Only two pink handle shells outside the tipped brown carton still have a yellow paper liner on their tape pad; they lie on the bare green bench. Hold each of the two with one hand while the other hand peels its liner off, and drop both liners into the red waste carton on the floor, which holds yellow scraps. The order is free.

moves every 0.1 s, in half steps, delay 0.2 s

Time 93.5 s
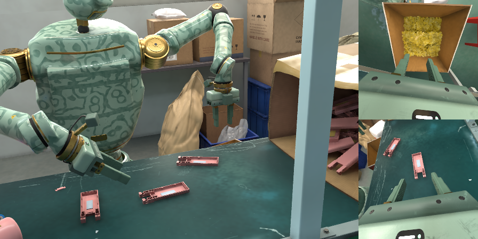C520 R465599439571564529537500407066e366558465 L538615554500600500593500537045e539520615

hold
hold
hold
hold
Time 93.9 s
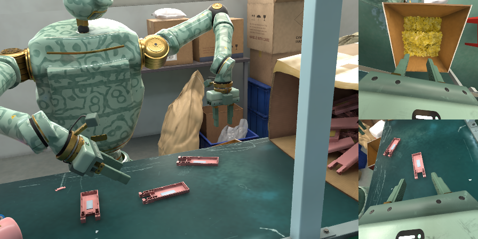C520 R465599439571564529537500407066e366558465 L538615554500600500593500537045e539520615

hold
hold
hold
hold
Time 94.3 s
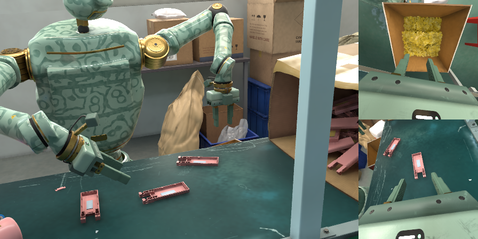C520 R465599439571564529537500407066e366558465 L538615554500600500593500537045e539520615

done
